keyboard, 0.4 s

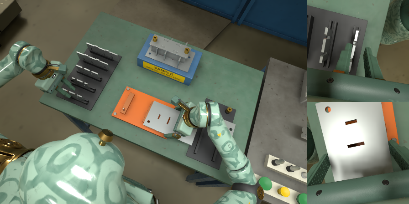R 119 784 236, -37 92 15, 39 1 92, 110. L -288 768 351, 38 91 -15, -38 0 -92, 24. Base. Camera 859, 5 92 38, 100 -5 0

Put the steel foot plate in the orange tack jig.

R> a73 w44 x10
